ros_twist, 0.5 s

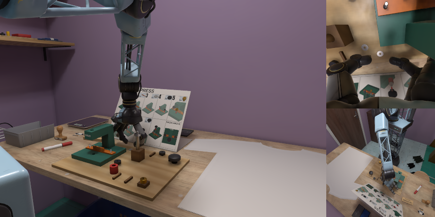R 747 485 39, 0 0 -100, -5 100 0, 44, tips 0 -35 158, 30 125 156, 0 32 160, -30 124 158. Base. Camera 140 -244 405, 73 65 -21, 66 -75 0

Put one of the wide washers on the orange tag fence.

twist: {linear: {x: -0.003, y: 0.000, z: -0.008}, angular: {x: 0.00, y: 0.00, z: 0.00}}
gripper: {position: 0.030}
thumb: {thumb_x: 0.000, thumb_y: 0.013, thumb_z: 0.000}
index: {index_x: 0.000, index_y: 0.000, index_z: 0.000}
middle: {middle_x: 0.000, middle_y: -0.012, middle_z: 0.000}
ring: {ring_x: 0.000, ring_y: 0.000, ring_z: 0.000}
cmd_vel: {linear: {x: 0.000, y: 0.000}, angular: {z: 0.000}}
